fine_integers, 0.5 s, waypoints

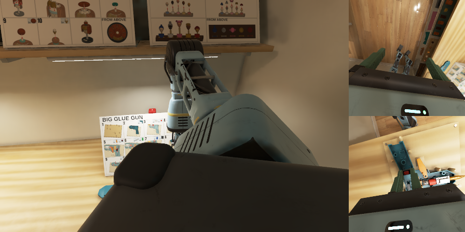R 144 -417 66, -16 30 -94, 89 45 0, 19. L 456 252 430, 0 -1 -100, 41 -91 1, 110. Base. Head -70 34. Camera 71 -84 661, 28 -78 -55, -94 -34 0
14353,-41716,6595,-14812,-24154,-2582,1906,45554,25175,43010,30663,6570,17,11000,0,0,0,-12262,5848

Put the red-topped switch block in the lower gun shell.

14168,-41520,6120,-14828,-24128,-2581,1417,45563,25180,43069,30742,6483,4,11000,-6,-2,2,-12252,5851
